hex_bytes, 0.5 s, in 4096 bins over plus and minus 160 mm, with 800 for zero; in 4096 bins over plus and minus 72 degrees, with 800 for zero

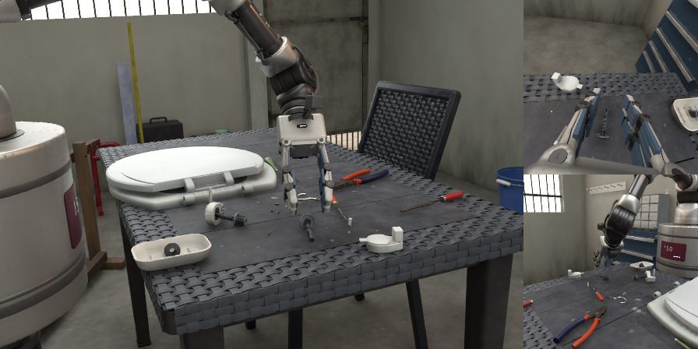R 67 282 850, 4 71 -70, -100 0 -5, 43. Camera 356, -1 27 96, 100 5 0

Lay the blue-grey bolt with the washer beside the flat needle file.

6BD8009458238017DCCBA
